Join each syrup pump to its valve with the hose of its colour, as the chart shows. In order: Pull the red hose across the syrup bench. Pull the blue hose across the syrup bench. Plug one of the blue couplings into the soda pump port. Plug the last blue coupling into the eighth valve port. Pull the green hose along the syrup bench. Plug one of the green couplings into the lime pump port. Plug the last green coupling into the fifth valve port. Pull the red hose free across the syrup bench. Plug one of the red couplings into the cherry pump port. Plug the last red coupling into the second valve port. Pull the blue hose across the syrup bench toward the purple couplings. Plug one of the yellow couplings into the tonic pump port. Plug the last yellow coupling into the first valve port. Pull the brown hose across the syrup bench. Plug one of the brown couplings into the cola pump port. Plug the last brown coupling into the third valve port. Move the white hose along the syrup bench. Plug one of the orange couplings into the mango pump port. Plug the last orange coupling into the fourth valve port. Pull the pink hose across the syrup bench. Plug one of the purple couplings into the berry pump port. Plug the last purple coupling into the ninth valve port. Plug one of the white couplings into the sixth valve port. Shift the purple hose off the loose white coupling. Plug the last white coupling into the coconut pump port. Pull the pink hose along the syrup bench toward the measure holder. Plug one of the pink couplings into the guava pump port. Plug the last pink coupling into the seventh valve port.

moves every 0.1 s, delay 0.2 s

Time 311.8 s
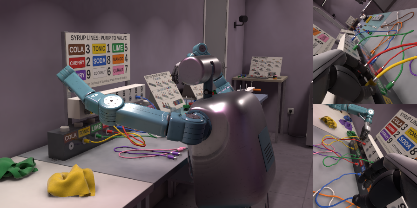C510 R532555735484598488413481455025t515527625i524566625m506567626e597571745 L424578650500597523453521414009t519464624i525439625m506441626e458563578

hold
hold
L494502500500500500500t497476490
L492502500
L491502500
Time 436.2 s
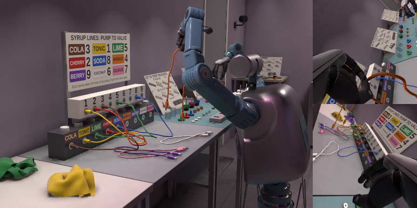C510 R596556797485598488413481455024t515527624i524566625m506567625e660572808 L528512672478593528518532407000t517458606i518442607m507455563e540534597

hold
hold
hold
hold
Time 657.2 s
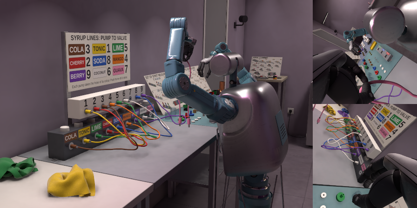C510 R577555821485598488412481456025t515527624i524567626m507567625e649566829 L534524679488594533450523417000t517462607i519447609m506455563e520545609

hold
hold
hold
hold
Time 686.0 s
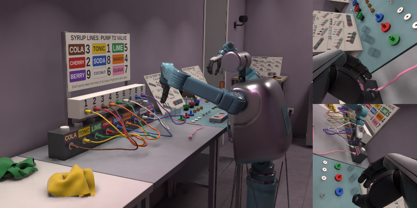C510 R598555866485598488413481455025t515527624i524567626m507567625e671566875 L512588783475596490496489401025t516473624i524433625m506433625e529545693

L518484481503470496500e515477485
L518485481503471497500e515479486
L515487483503474497500e514482489
L512489486503479498500e513484492
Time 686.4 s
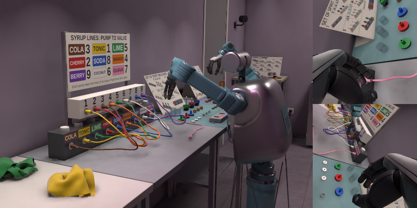C510 R598555866485598488413481455025t515527624i524567626m507567625e671566875 L520582774485598487538493408025t515473624i524433625m506433625e536536686

L508494492502487499500e508491496
hold
hold
hold
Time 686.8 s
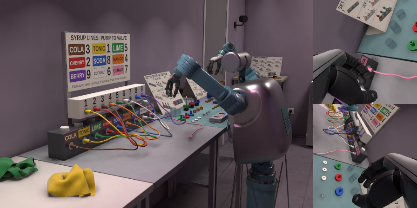C510 R598555866485598488413481455025t515527624i524567626m507567625e670566875 L524579771489599487556496418025t515473624i524433625m506433625e539532683

hold
L500500500
L500500500
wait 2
B498503500
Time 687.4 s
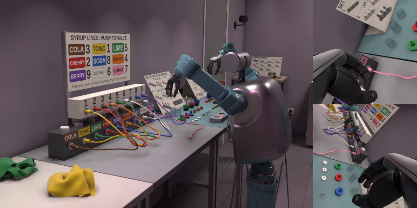C510 R598555866485598488413481455025t515527624i524567626m507567625e670566875 L524579771489599487556495417025t515473624i524433625m506433625e539532683

B492510500
B483519500
L501499497 B475528501
B468536501
B464541500
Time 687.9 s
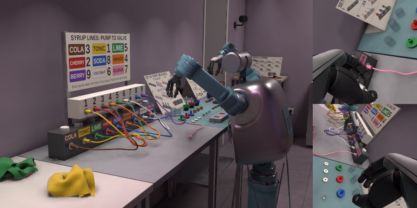C510 R600555859485598488413481455025t515527624i524567626m507567625e673566865 L526579764489599487556495417025t515473624i524433625m506433625e542532673

B461544500
B460546501
B460545501
B463541501
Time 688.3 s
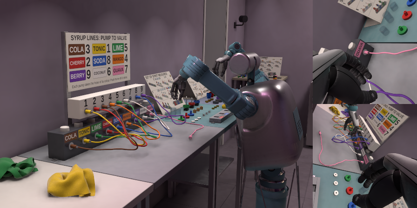C510 R606555835485598488413481455025t515527624i524567626m507567625e679566840 L532579739489599487556495417025t515473624i524433625m506433625e548532648

B469536500
B475529500
B483520500
B491510501
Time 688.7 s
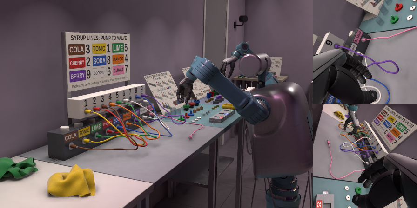C510 R612555812485598488413481455025t515527624i524567626m507567625e684566819 L538579716489599487556496418025t515473624i524433625m506433625e554532627

hold
hold
hold
hold
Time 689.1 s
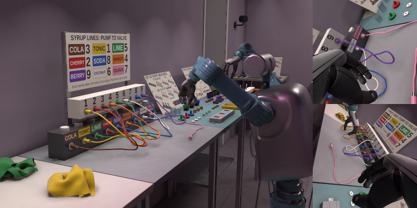C510 R613555807485598488413481455025t515527624i524567626m507567625e685566816 L539579711489599487557495418025t515473624i524433625m506433625e555532623

hold
hold
L501511495501491500500e496506498
L502522488503481499500e494509496
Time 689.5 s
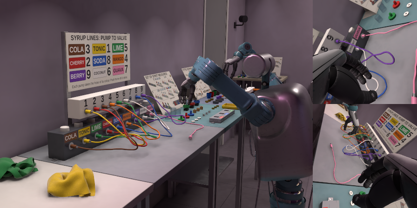C510 R613555807485598488413481455025t515527624i524567626m507567625e685566816 L539579711489599487557495418025t515473624i524433625m506433625e555532623

L503529484504475499500e497505496
L503533482504472500500
L504537483504471500500
L504539484504472500500
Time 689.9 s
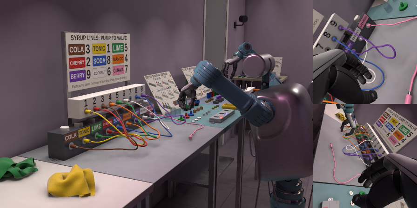C510 R613555807485598488413481455025t515527624i524567626m507567625e685566816 L540588706494599489577498436025t515473624i524433625m506433625e553534622

L503539487504477500500e495504513
L503534491503484501500e495504514
L502521496501492501500
L501508499500497500500
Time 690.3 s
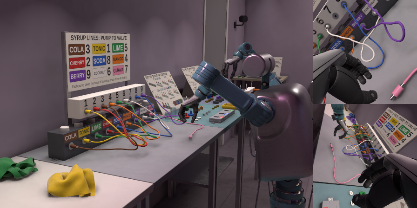C510 R613555807485598488413481455025t515527624i524567626m507567625e685566816 L542605700497600493595501468025t515473624i524433625m506433625e551536627

L500501500
hold
hold
hold
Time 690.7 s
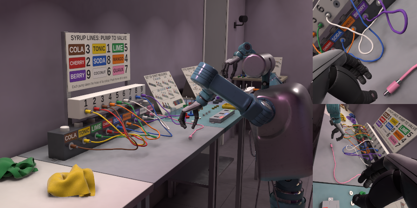C510 R613555807485598488413481455025t515527624i524567626m507567625e685566816 L542608699497600493596501473025t515473624i524433625m506433625e551536628

hold
L499500501
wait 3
L503503506499498500500
L506506513497496501500
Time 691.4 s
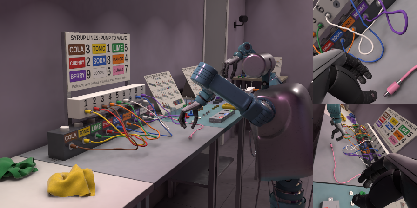C510 R613555807485598488413481455025t515527624i524567626m507567625e685566816 L542608699497600494596501473025t515473624i524433625m506433625e551536628

L507507516497496501500
L507506515497496501500
L504504509
hold
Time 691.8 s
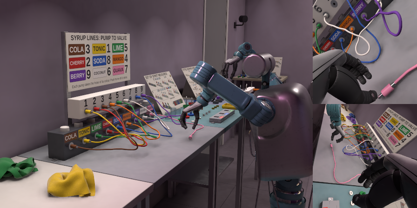C510 R613555807485598488413481455025t515527624i524567626m507567625e685566816 L544611704496599490598501478025t515473624i524433625m506433625e551535640

hold
hold
L500512499500499500500
L500525498e496509510
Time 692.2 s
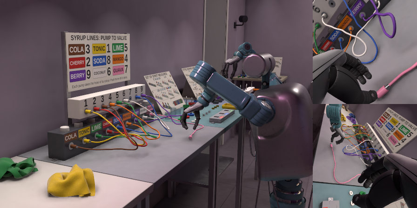C510 R613555807485598488413481455025t515527624i524567626m507567625e685566816 L545611706496599489598502479025t515473624i524433625m506433625e551535641

L500527498
L500520499
L500514500
L500510500
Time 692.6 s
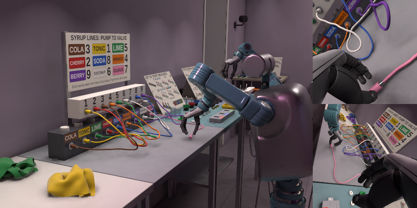C510 R613555807485598488413481455025t515527624i524567626m507567625e685566816 L545620705496599488598502480025t515473624i524433625m506433625e549539645

L500505500
hold
hold
Li500501500
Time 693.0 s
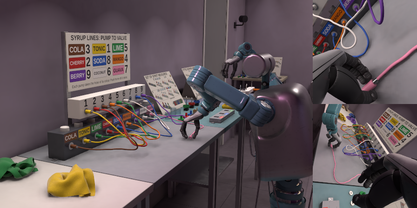C510 R613555807485598488413481455025t515527624i524567626m507567625e685566816 L545623705496599489598502480025t515473624i524433625m506433625e548541645

Lt500498500i500503500m500502500
Lt500496500i500505500m500504500
Li500505500m500505500
Lt500496500i500506500m500505500
Li500506500m500505500
Lt499497500i500506500m500505500
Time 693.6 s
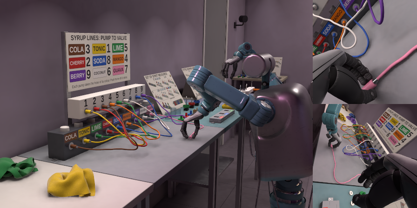C510 R613555807485598488413481455025t515527624i524567626m507567625e685566816 L545623705496599489598502480017t516470624i524437626m506438625e548541645

Lt499501500i500502499m500505500
Lt501491497i499505498m500503498
Lt502479493i498509496m500507495
Lt503471488i497513495m499511493
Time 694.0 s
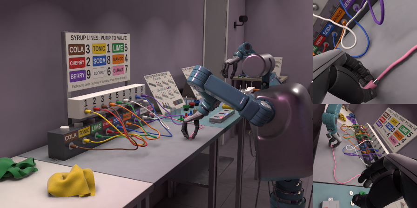C510 R613555807485598488413481455025t515527624i524567626m507567625e685566816 L545623705496599489598502480013t515470625i524441626m506442626e548541645

Lt503473489
Li497514495
hold
hold
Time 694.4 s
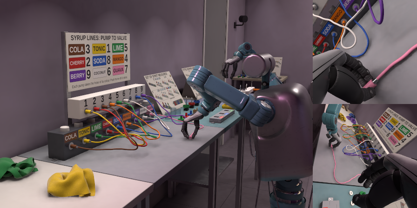C510 R613555807485598488413481455025t515527624i524567626m507567625e685566816 L545623705496599489598502480010t515466624i524442625m506442624e548541645

hold
L499488500500503501500
L499475500500508502500
L499468499501515504500
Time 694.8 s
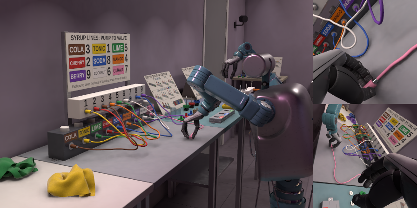C510 R613555807485598488413481455025t515527624i524567626m507567625e685566816 L545623705496599488598502480010t515466624i523441626m505442624e548540644

L498468499502520504500e507487466
L498468499503522504500e507490462
L498467499503523504500e507495460
L498467499503523504500e504504459
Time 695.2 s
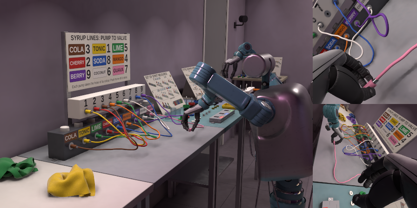C510 R613555807485598488413481455025t515527624i524567626m507567625e685566816 L544610705488599492590507457010t515466624i523441626m505442624e551535631

L497468499504522503500e499515459
L496468499504522503500
L497469498504522503500
L497469499505522502500
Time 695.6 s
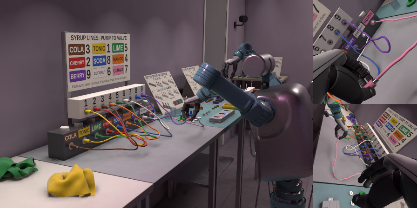C510 R613555807485598488413481455025t515527624i524567626m507567625e685566816 L543596705482598503571515431010t515466624i523441626m505442624e552539614

L496468499505522502500
L496468498505523502500
L497469498504522501500
L496472499504520501500
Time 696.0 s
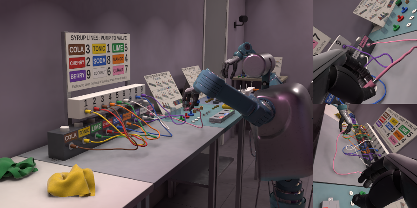C510 R613555807485598488413481455025t515527624i524567626m507567625e685566816 L541582705481597515544522413010t515466624i523441626m505442624e554544602

L496476500504518501500
L498485500503511500500
L500495500501504500500
L500500500
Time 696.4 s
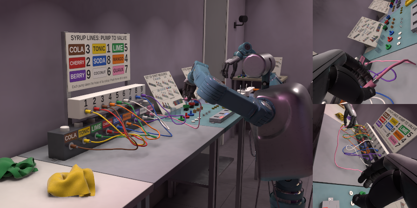C510 R613555807485598488413481455025t515527624i524567626m507567625e685566816 L540571705486595526518528406010t515466624i523441626m505442624e554548599

hold
hold
B505499500
B516499500
